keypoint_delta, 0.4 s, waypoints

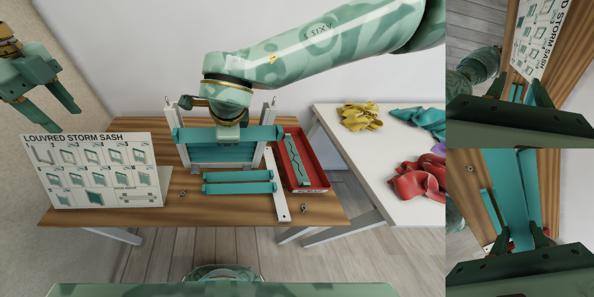R 12 293 297, 2 91 42, -2 -42 91, 42. L -336 198 251, 0 100 0, 0 0 100, 53. Base. Head 0 50. Camera 1319, 0 77 64, 100 0 0

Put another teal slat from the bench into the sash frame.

R479431563508495509507503491 L500500499500499502500500502 B500501500 E501500
